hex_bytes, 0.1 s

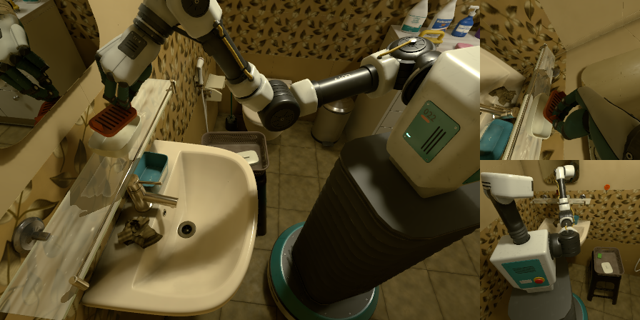R -224 327 421, -44 89 11, -41 -10 -91, 0, tips 15 38 124, 24 53 125, 6 53 124, -10 43 56, -22 42 51. Base. Camera 1566, 2 77 63, 100 -3 0

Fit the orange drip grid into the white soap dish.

7C87EA85D7F786F74BFE68008008008008008007FA7F37FC800800800800800800800800800
